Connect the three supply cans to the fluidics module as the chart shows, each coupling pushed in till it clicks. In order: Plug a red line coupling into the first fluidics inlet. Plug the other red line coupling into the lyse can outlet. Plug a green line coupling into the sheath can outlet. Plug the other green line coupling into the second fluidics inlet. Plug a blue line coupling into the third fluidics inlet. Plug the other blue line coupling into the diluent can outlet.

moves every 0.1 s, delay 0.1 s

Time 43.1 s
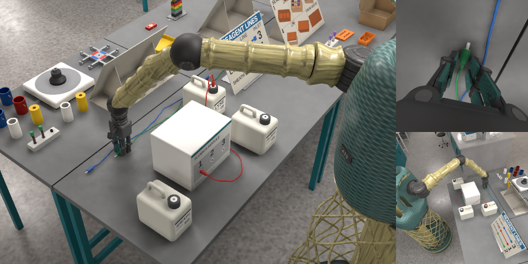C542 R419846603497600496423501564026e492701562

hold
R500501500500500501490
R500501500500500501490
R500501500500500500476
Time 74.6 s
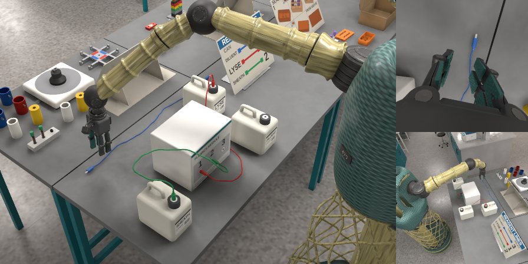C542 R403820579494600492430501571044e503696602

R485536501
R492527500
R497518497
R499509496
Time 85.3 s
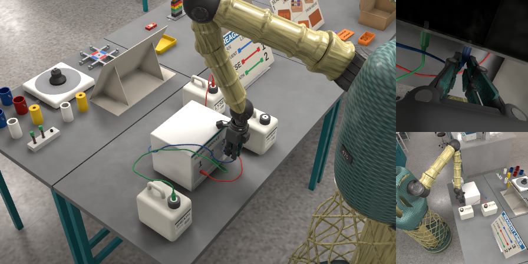C542 R533829581492599506560500580013e502657560

R493500506
R493500506
R494500505
hold
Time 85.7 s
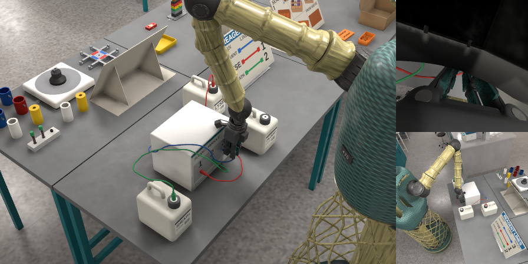C542 R532829581492600505560500580013e503656562

hold
R498501502
R500501500
hold
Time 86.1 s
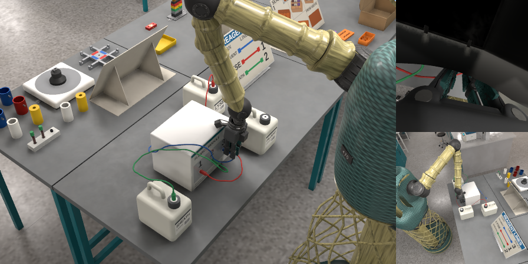C542 R532829581492600505560500580013e503657562

hold
R500500500501500500528
hold
hold
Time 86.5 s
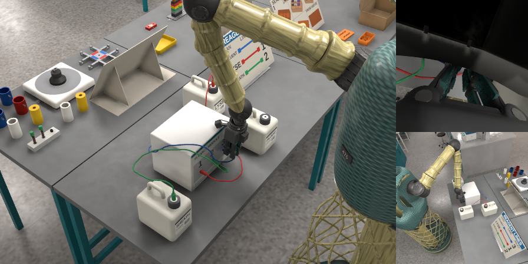C542 R532829581491599507560500580014e502657560

hold
hold
hold
hold
hold
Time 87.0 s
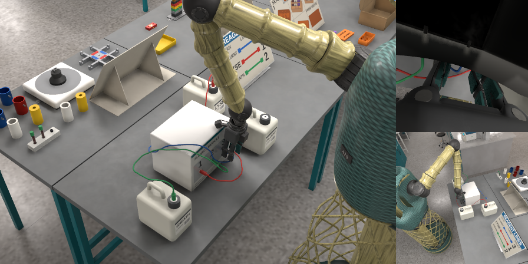C542 R532829582491599507560500580041e502657559

R503491498499500499503
R506480495499501498500
R507466494498501496500
R507456494498502494500e533445510
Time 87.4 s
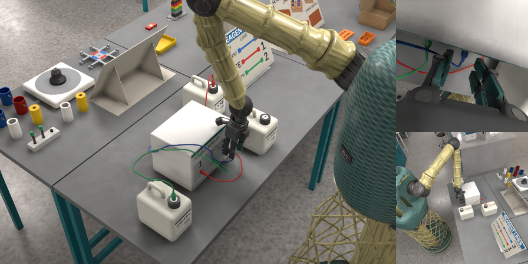C542 R533825581493600506560499580044e505652560

R503450498499504494500e542439511
R499448501499506495500e549438517
R494447503499508497500e555440522
R491446507500510498500
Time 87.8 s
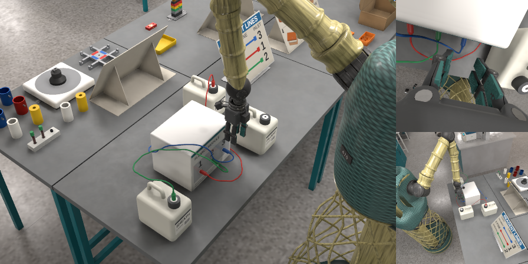C542 R533801580501600504566496575044e522627566

R488446509501511499500
R483444512501512500500
R478442514501513501500
R473444519501514502500
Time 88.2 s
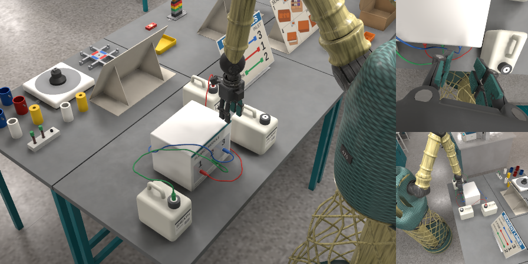C542 R527777584502600505577496563044e548605574

R469449522502514502500
R463455526502515502500
R457464529501516503500e516494505
R453477533501518502500e497504509
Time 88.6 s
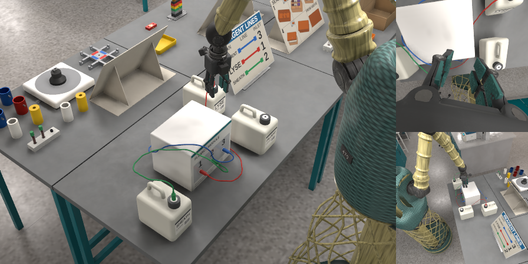C542 R515758592500600506588497548044e569593576

R451492536501518502500e478513509
R450510535500518501500e463521510
R452524532500517501500e453529513
R457536529500516501500
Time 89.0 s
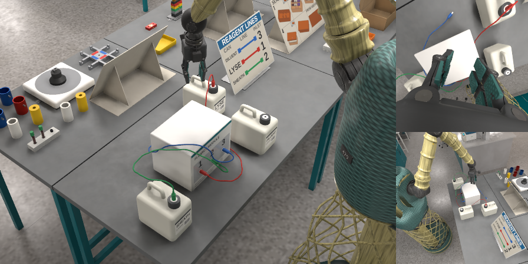C542 R492756608500600506598499520044e561598581

R463544527500514501500
R468550524500513501500
R470554521500512501500
R473556518500512501500
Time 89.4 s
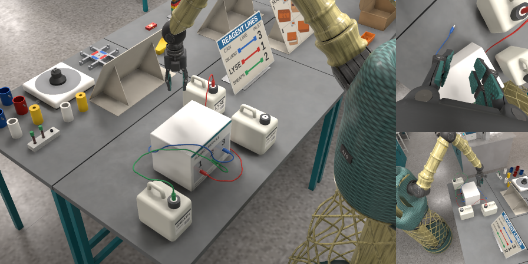C542 R476775619501600506600499499044e540615587

R476559516500511502500
R480561515500510502500e465552517
R482561513500509501500e469554517
R485562511500508501500
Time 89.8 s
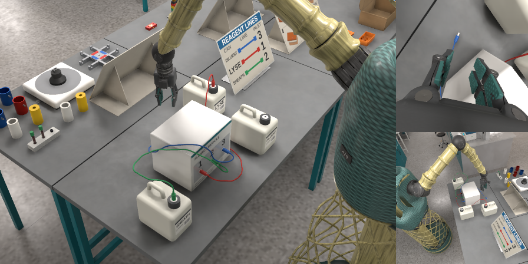C542 R466801626502600505599499483044e522637593

R487562509500506502500
R490559507
R493552505501502501500
R496543503
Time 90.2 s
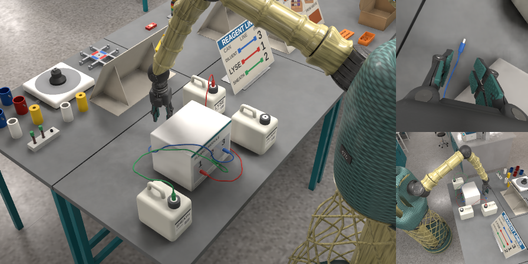C542 R460826629502600504597499476044e511660598

R498532500
R499520499
R501511500
R501505500
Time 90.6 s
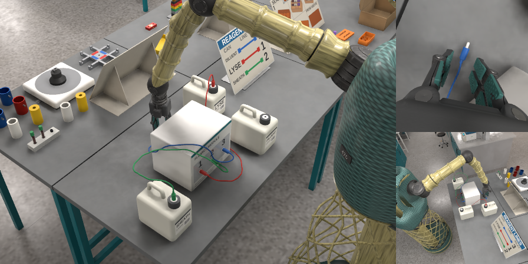C542 R459839630502600505597499475044e506673598

hold
R500499499
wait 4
R501498499
hold
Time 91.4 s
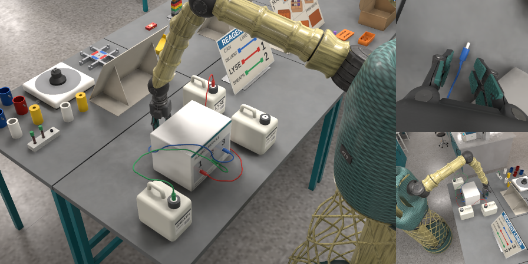C542 R460840630501600505597500475044e506675599

hold
hold
R499502500500503500481
R499506500500505500500
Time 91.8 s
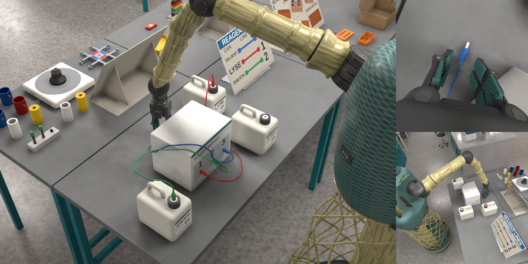C542 R460839630501600505597500475044e506674599

R499509500
R500510500500501500500
R501509500
R501507500
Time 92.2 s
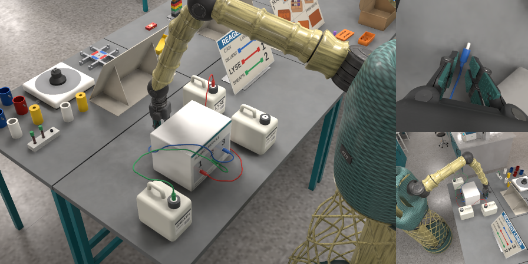C542 R459843630502600505596500470025e505678598

R500506499
R500505499
hold
hold
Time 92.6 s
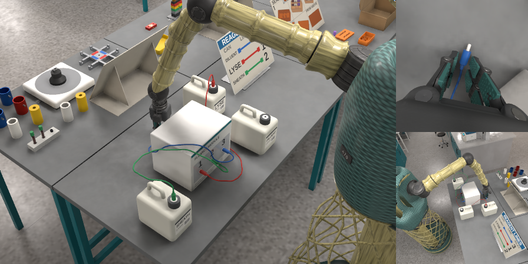C542 R459846630502600505596500470025e504680599

R500502499500500500490
R500501499500500500490
R500501499501500500490
R501500499501500500492
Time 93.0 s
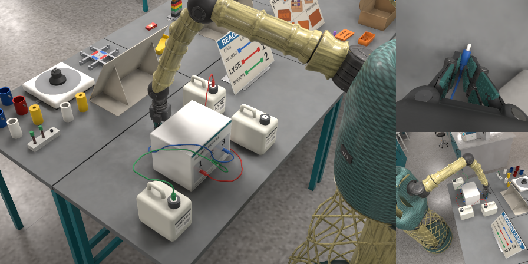C542 R459846630502600504596500470015e504680599

R501500499500500500493
R500500500500500500493
R500500500
hold
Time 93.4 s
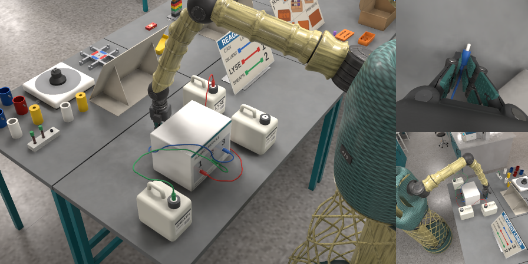C542 R459846630502600504595500470013e504680599

hold
R501491499
R500480498e506482503
R494468490498496501500e510473505
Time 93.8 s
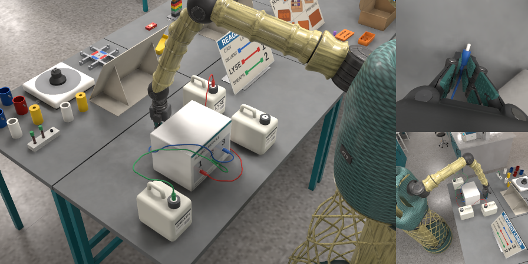C542 R459845630502600505596500470013e504679598

R488460480495491501500
R483457470493486501500
R479457463491483501500
R479460460489480501500
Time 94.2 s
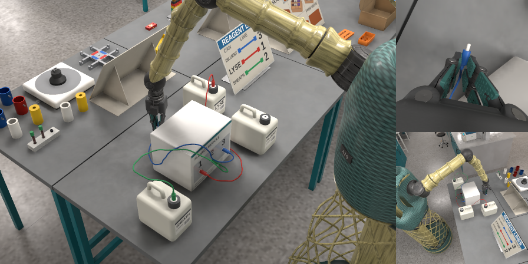C542 R456831624500600500598500479013e510666601

R480461460488478500500
R482462460487477499500
R483461459487477498500
R485461458487477497500
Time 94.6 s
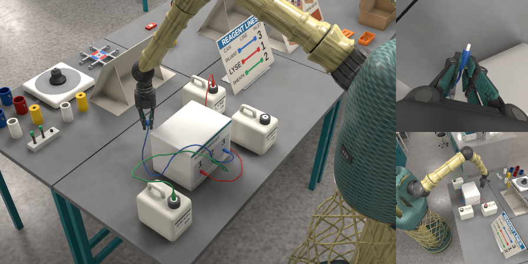C542 R446812605503598482599500514013e516658607

R489461458488476496500
R492461459488476495500e500503504
R495462460488475493500
R500463461488474491500
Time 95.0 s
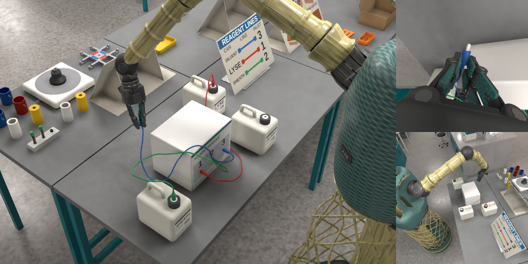C542 R441795587517594469588500547013e518657609

R505464463488474490500
R512466466489473489500
R519469470490472488500
R526472475492471486500
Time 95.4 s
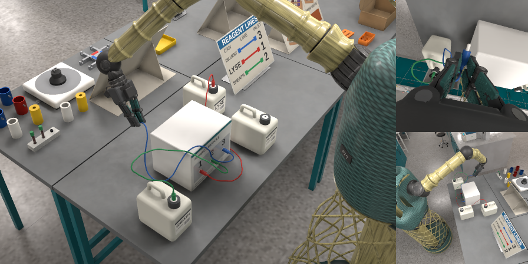C542 R443781574539585465567500574013e515658604

R533476481493471485500e491502483
R540481488495472484500e494499486
R546485494496472484500e496495486
R551489500498473484500e498492487
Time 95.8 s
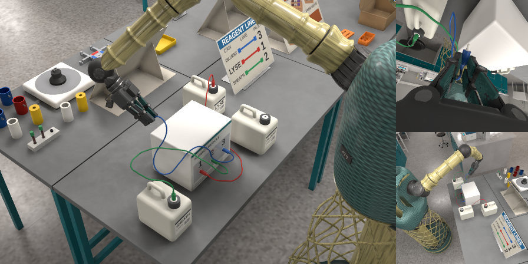C542 R457769564569570482526500597013e512657598

R554494505500474485500e500491490
R555497510501475485500e502491492
R556500513502475486500e502491492
R557504516503476487500e502491493
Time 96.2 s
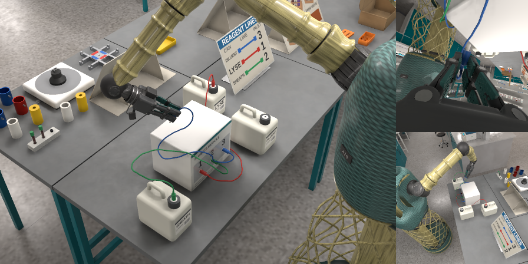C542 R480766567584553511487500599013e513652594

R557505518504478488500e501492493
R556507520505479489500e500494493
R556509523505479489500e499496491
R555511524506479490500e496499488
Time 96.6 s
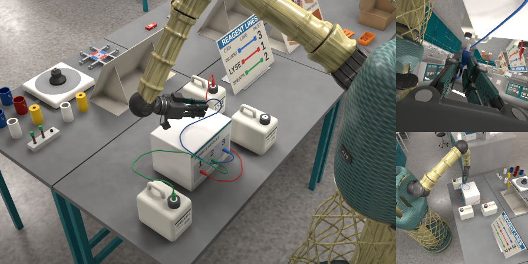C542 R504768575583537542455499589013e514649592

R556512525507479491500e494501486
R555513525507480491500e490507484
R554514526507481492500e487514482
R554516528507482494500e485518483
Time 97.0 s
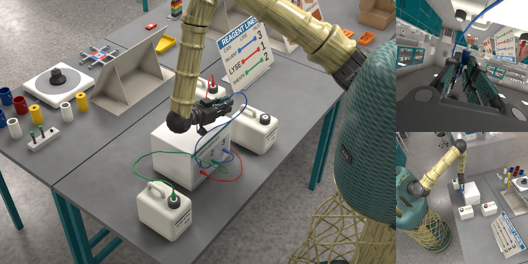C542 R527773587570521569430500571013e512649586

R554518529507484495500e483525484
R551518527506487496500e483530488
R546517525504490497500e485532493
R537516522503494498500e487529498
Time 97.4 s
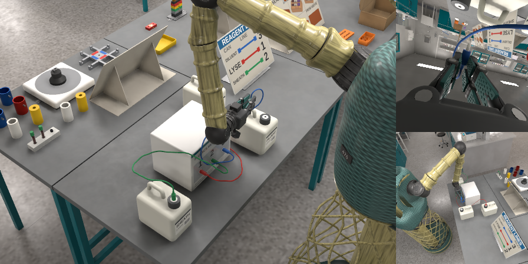C542 R549780599552508585415499552013e505659579

R529514517502497499500e490525501
R519511512e494518502
R510508507e498511505
R505504503e499504503
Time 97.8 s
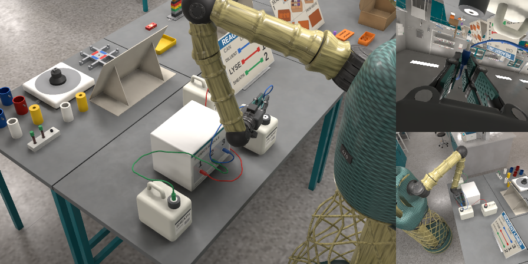C542 R561786607547504588412500547013e500670579

Re500501501
hold
hold
hold
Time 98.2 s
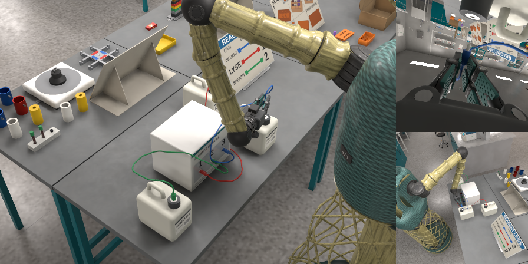C542 R562787608547505588412499547013e500671580

R502505500
R504511500499500499500
R505515500
R505516499e495518501
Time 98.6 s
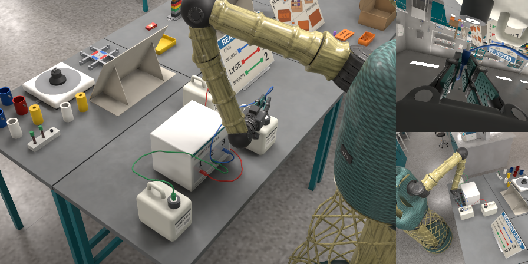C542 R563790608547505588412500547013e499674579

R504514499e496517501
R501511500e497512500
R500508500e498508500
R500506499e499507500
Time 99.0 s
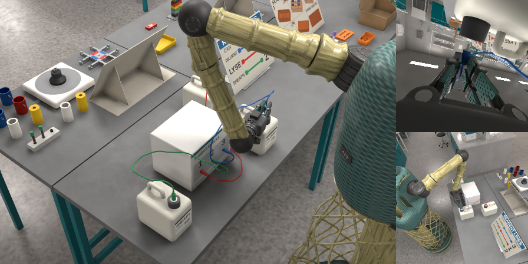C542 R565796608547505588412501547013e497681579

R501505499
R501505500
hold
hold
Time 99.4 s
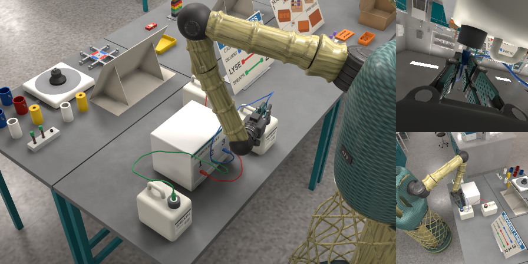C542 R565798608547505588412501547013e497684578

hold
hold
R500501500
R500503500
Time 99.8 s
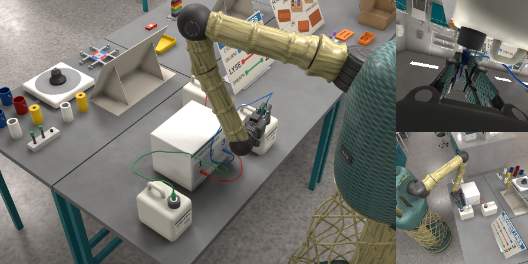C542 R565799608547505588412501547013e497684578

R500504500
hold
R500504500
hold
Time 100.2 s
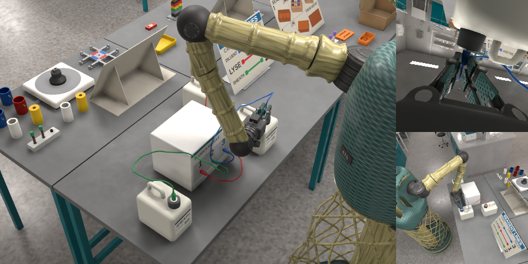C542 R565799608547504588412501547013e496685578

R500504500
R500505500499500501500
hold
R500504500500500500500
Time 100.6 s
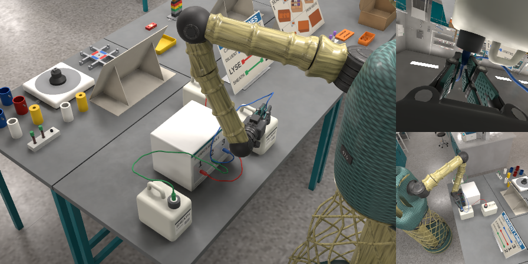C542 R565800608547504588412500547013e496686578

hold
hold
hold
R500500500
R500498500
